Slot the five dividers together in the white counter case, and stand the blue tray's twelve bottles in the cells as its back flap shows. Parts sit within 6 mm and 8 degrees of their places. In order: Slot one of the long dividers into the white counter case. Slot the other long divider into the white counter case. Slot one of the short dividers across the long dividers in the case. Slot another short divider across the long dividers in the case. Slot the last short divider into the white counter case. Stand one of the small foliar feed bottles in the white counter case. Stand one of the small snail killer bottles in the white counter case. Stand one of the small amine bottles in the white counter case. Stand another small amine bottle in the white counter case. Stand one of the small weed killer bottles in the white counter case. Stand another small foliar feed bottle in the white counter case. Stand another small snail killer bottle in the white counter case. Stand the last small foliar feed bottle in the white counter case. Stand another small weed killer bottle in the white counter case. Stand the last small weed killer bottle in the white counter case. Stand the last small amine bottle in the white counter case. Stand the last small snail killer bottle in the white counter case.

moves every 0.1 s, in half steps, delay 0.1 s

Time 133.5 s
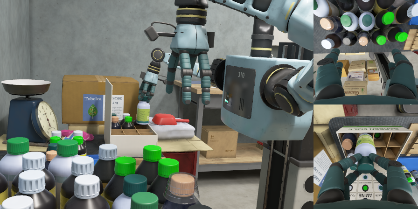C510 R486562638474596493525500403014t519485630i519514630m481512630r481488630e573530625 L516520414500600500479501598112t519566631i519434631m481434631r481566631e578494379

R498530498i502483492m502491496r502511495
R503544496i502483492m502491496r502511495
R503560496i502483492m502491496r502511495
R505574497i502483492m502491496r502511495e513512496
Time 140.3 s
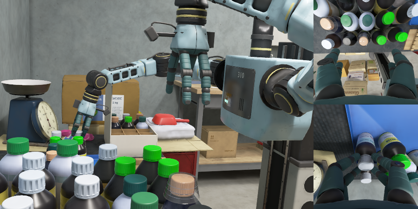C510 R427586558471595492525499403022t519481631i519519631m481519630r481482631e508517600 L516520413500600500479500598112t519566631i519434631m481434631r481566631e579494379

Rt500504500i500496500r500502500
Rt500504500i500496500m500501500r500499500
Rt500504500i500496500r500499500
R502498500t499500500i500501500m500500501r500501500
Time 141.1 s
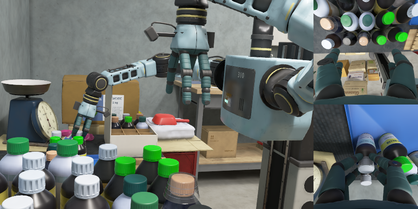C510 R427587558471595492525500403011t519487630i519514630m481517631r481485631e508517600 L516520413500600500479500598112t519566631i519434631m481434631r481566631e579494379

R502494500
R502476500i500490496r500510496
R502452500m500490497
R508430499t499506498i500488495m500488496r500512495
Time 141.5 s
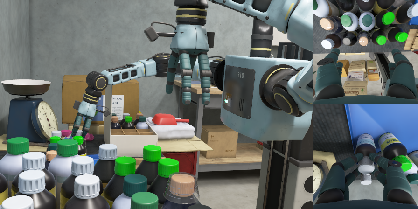C510 R427586558471595492525499403011t519488630i519514630m481516630r481485631e508517600 L516520413501600500479500598112t519566631i519434631m481434631r481566631e579494379

R518418501t499507497i500487494m500487495r500514494e512472512
R544416503t500508497i500486494m500486495e530468529
R572418503t500508497r500514494
R604426508
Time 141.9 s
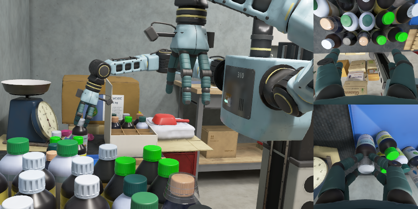C510 R431573558470595492525500403010t519488630i519514630m481516630r481485631e511513603 L516520413501600500479500598112t519566631i519434631m481434631r481566631e579494379

R623434515
R634444525500500500500
R636454538
R625464554
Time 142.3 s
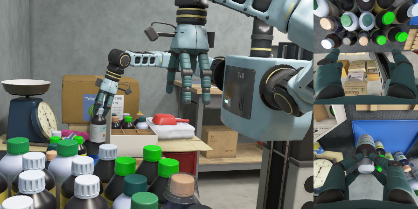C510 R450563561469595492525500403010t519488630i519514630m481516631r481485631e523512614 L516520413501600500479500598112t519566631i519434631m481434631r481566631e579494379

R610472570
R585482590
R562490607
R535496625502500498500
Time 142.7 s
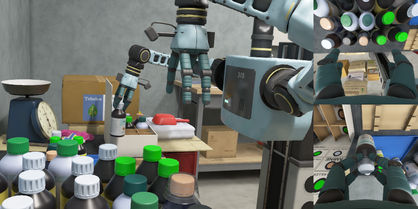C510 R467559573469595492525500403010t519488630i519514630m481516631r481485631e541519623 L516520413501600500479500598112t519566631i519434631m481434631r481566631e578494379

R511500635e565532510
R484502641e534522503
R466504638
R454504626
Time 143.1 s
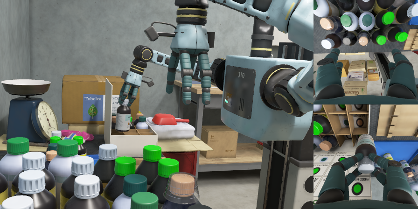C510 R467559594470595492525500403010t519488630i519514630m481516631r481485631e553524626 L516520414500600500479500598112t519566631i519434631m481434631r481566631e578494379

R453504608
R461504581
R473504554
R485502528
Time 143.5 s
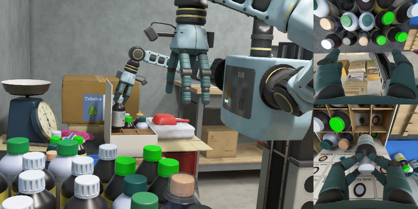C510 R460560611470595492525499403010t519488630i519514630m481516631r481485631e551523626 L516520414500600500479501598112t519566631i519434631m481434631r481566631e578494379

hold
R499496504
R502496500
hold
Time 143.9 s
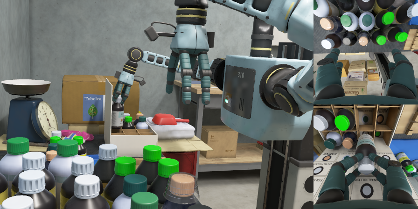C510 R458561614470595492525500403010t519488630i519514630m481516631r481485631e550523625 L516520414500600500479501598112t519566631i519434631m481434631r481566631e578494379

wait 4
R503496496
hold
hold
R503494496
hold
hold
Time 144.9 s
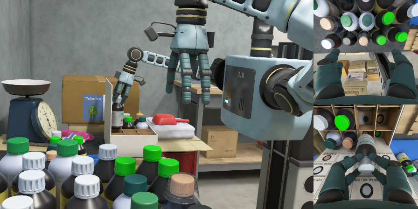C510 R458561614470595493525500403010t519488630i519514630m481516631r481485631e550523625 L516520414500600500479501598112t519566631i519434631m481434631r481566631e578494379

hold
R500508498501500496500
R496522497499500494500t499507497i501486494m501486494r501515494
R496534497
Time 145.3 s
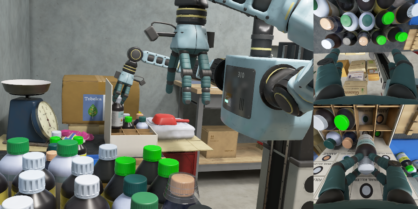C510 R458561613471595493525500403010t519488630i519514630m481516631r481485631e550523625 L516520414500600500479501598112t519566631i519434631m481434631r481566631e578494379

R498540500
R502554500
R502568498
R504580499
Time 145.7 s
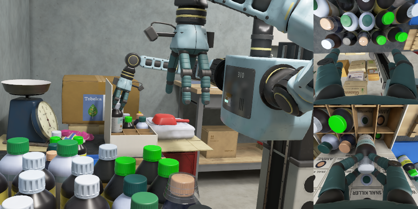C510 R457569613473596492525499403010t519488630i519513630m481516630r481485631e549522625 L516520414500600500479501598112t519566631i519434631m481434631r481566631e578494379

R504584499
R504574499
R502558498
R502538498
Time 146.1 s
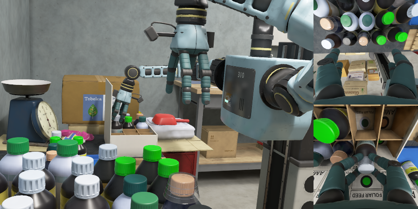C510 R458583613473596492525499403010t519488630i519513630m481516630r481485631e549523625 L516520414500600500479501598112t519566631i519434631m481434631r481566631e578494379

R502522498t499505498i501490496m501489496r501511495
R504510499t500502500i500497499m500496499r500504499
R504504499t500499500i500501500m500501500r500499500
Rt500497500i500503500m500503500r500497500
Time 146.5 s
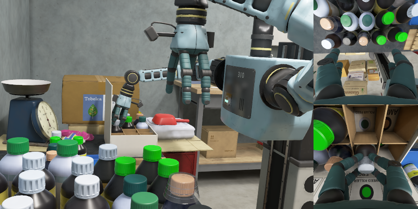C510 R457587613473596492525499403011t519487630i519514630m481516631r481485631e548523625 L516520414500600500479501598112t519566631i519434631m481434631r481566631e578494379

Rt500495500i500505500m500505500r500495500
Rt500490500i500509500m500508500r500492500
Rm500507500r500493500
Rt500495500m500504500r500496500
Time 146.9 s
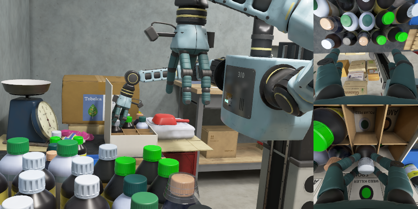C510 R458587613473596492525499403025t519480630i519520631m481523631r481478631e548523625 L516520414500600500479500598112t519566631i519434631m481434631r481566631e578494379

Rt500498501m500501500
R502486500m500499500
R502466500
R505450495
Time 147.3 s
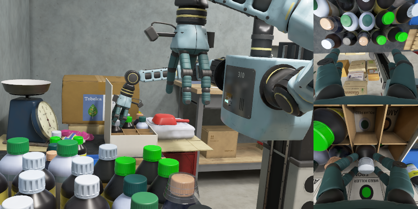C510 R458587613473596492525499403032t519476631i519524631m481525631r481476631e548523625 L516520414500600500479500598112t519566631i519434631m481434631r481566631e578494379

R510444485e508506499
R520446461e512510502
R533452430
R544458400
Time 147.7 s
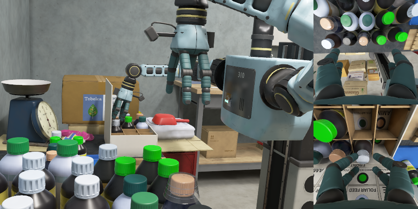C510 R459578610472596492525499403032t519476631i519524631m481524631r481476631e550523625 L516520414501600500479501598112t519566631i519434631m481434631r481566631e578494379

R549464380
R543470367500500500500
R532474359
R513480356
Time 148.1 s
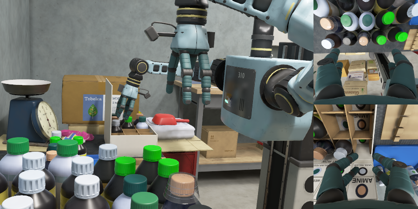C510 R466572591472596493524500403032t519476631i519524631m481524631r481476631e552524626 L516520414500600500479501598112t519566631i519434631m481434631r481566631e578494379

R490488357
R463496361
R442502367e378452450
R425506375498500502500e371452433
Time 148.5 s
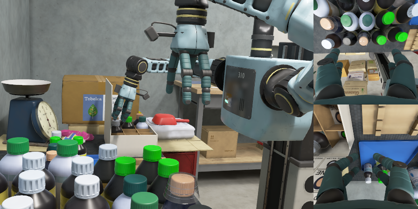C510 R464570568472596493524500403032t519476631i519524631m481524631r481476631e540519623 L516520413500600500479501598112t519566631i519434631m481434631r481566631e578494379

R416508379e377454422
R411510385e383462409
R407512386
R404512388
